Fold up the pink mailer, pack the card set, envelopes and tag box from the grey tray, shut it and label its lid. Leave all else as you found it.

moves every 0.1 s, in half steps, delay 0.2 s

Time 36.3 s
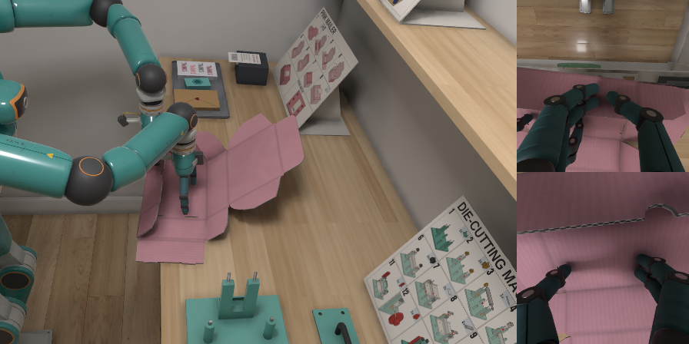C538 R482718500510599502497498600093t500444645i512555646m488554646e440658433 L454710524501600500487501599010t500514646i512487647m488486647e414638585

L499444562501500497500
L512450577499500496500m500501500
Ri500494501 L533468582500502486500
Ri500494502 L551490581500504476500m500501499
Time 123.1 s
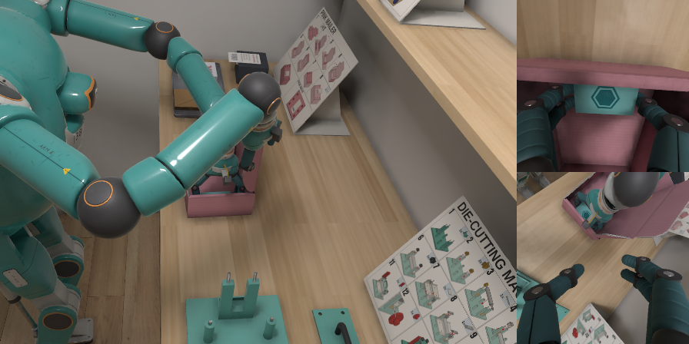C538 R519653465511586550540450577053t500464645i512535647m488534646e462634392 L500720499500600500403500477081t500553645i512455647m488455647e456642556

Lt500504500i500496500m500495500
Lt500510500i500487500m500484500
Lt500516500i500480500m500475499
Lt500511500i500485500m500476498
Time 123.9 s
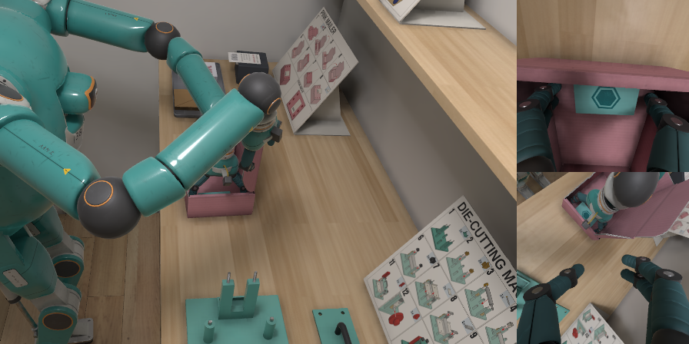C538 R519653465511586550540450577053t500464645i512535647m488534646e462634392 L500720499500600500403500477123t500570646i512433647m488426645e456642556

Lt500500499m500503501
hold
Lt500499500
L500496500
L500472500
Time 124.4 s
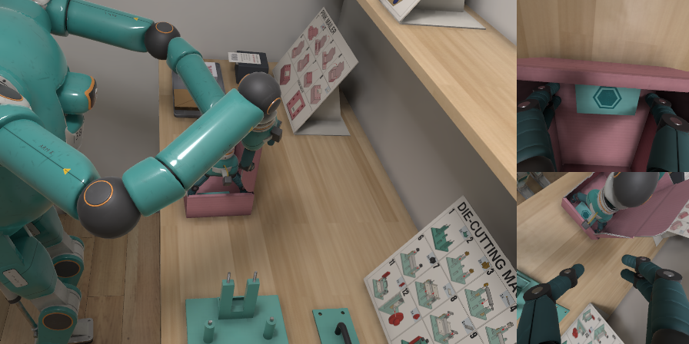C538 R519653465511586550540450577053t500464645i512535647m488534646e462634392 L500720499500600500403500477123t500571645i512431646m488430647e456642556

L500442500
L500418500
L496410505
L483426524
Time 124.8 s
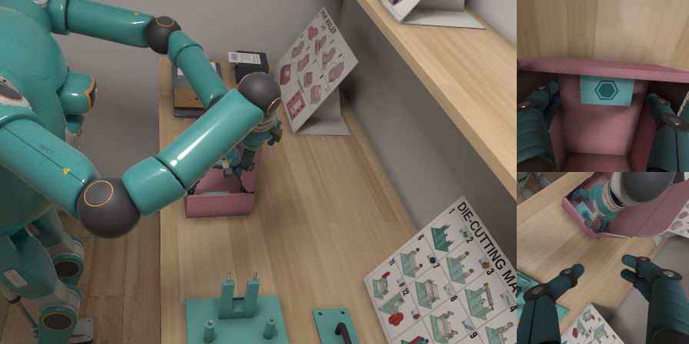C538 R519653465511586550540450577053t500464645i512535647m488534646e462634392 L500712499500600500403500477123t500571645i512431646m488430647e457639558

L467452544e497462563
L452478565e490472584
L440496578e482484597
L437504585501502502500e476490599
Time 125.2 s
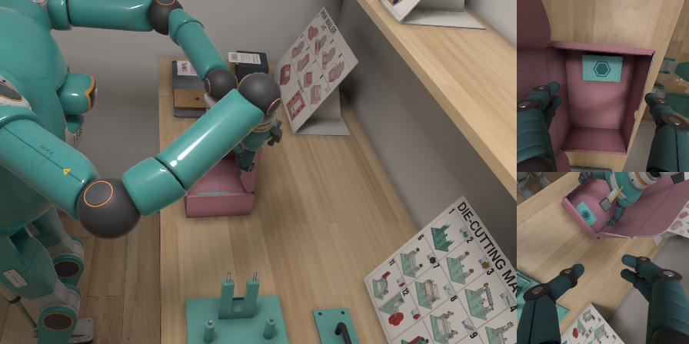C538 R519653465511586550540450577053t500464645i512535647m488534646e462634392 L495698505501600500403501477123t500571645i512431646m488430647e457629566

L443504586501506502500
L454500585501516502500
L468494583501524502500
L476492582501532502500
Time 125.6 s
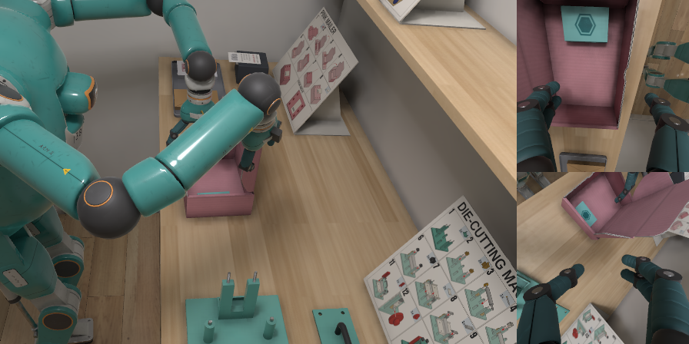C538 R519653465511586550540450577053t500464645i512535647m488534646e462635392 L482698524501600500402501480123t500571645i512431646m488430647e452626588

L479492582501536502500
L481492581500536500500e455486565
L482490583500536500500e450484561
L482490583503536501500
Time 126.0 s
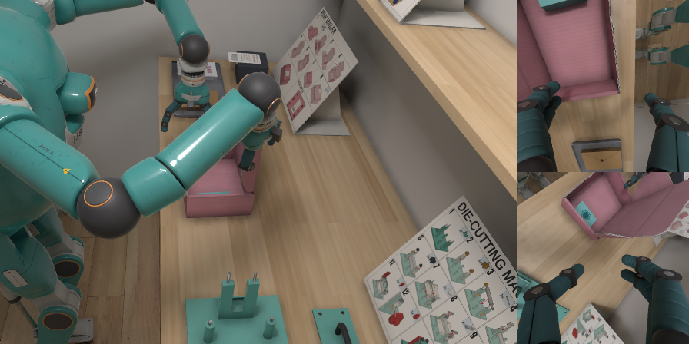C538 R519653465511586550540450577053t500464645i512535647m488534646e462634392 L477696541500600500400500505123t500571645i512431646m488430647e443625604

L482490583503536501500
L483494580500536500500
L487494580500536500500
L493496578503538501500
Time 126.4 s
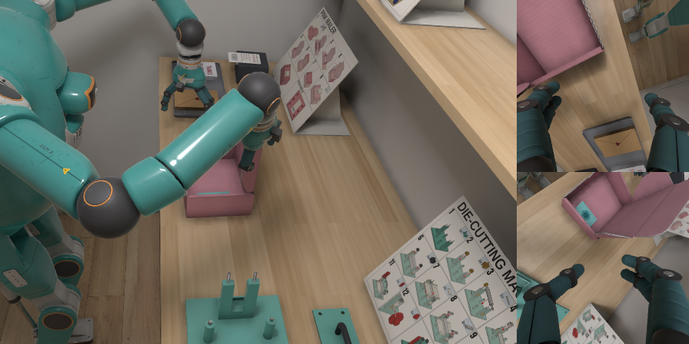C538 R519653465511586550540450577053t500464645i512535647m488534646e462634392 L473694557500600500404500528123t500571645i512431646m488430647e431622617

L501498575503538501500
L504500573500536500500
L506500571500536500500e462492522
L506500571502536499500e466490518
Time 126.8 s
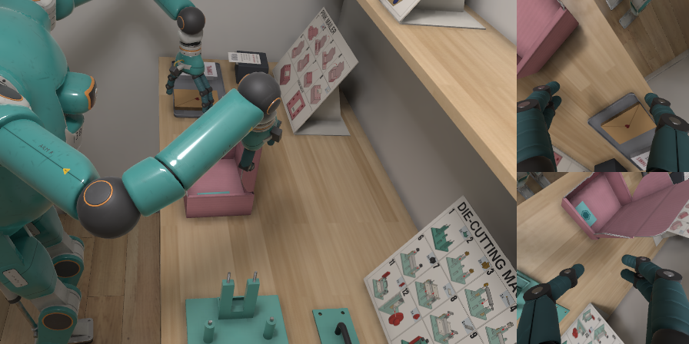C538 R519653465511586550540450577053t500464645i512535647m488534646e462634392 L472693576500600500417500556123t500571645i512431646m488430647e420622626

L506498571502538499500
L504502573502538499500
L507498573502536499500
L506502571503536501500
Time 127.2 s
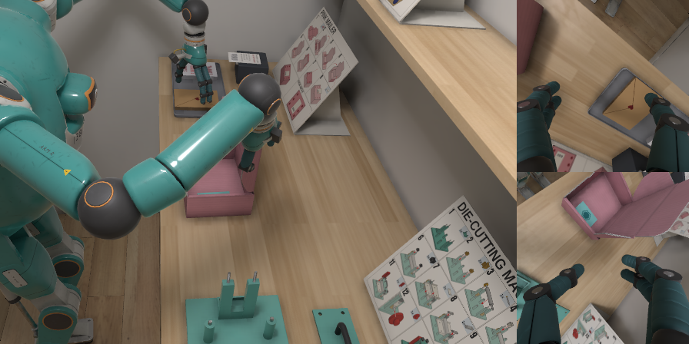C538 R519653465511586550540451577053t500464645i512535647m488534646e462635392 L473694589500600500433500575123t500571645i512431646m488430647e412621631

L506504571503536501500
L506514571500538500500
L504528573500538500500
L504540573502536499500
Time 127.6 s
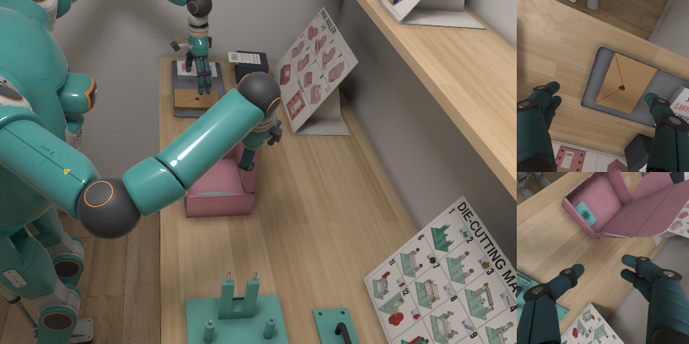C538 R519653465511586550540450577053t500464645i512535647m488534646e462635392 L474694605500600500456500590123t500571645i512431646m488430647e406621633

L505542567502534499500
L502526542502522499500
hold
L500500500
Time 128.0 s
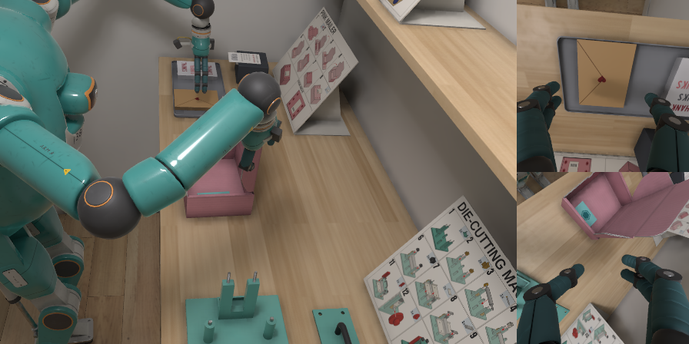C538 R519653465511586550540450577053t500464645i512535647m488534646e462635392 L475701620500600499482500598123t500571645i512431646m488430647e404625635

Le503492498
hold
hold
L498538494
